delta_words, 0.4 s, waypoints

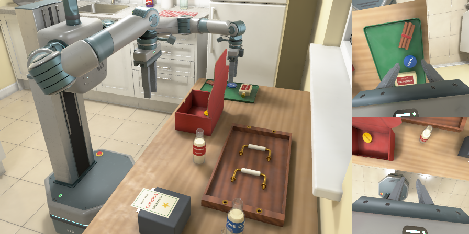R -99 483 1012, 0 100 1, -34 1 -94, 40. L 293 652 1530, 0 100 0, 34 0 94, 76. Base. Camera 714, -1 50 86, 100 1 0

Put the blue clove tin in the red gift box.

R right 0 tipaway 0 L right 1 down 44 near 2 B500500500
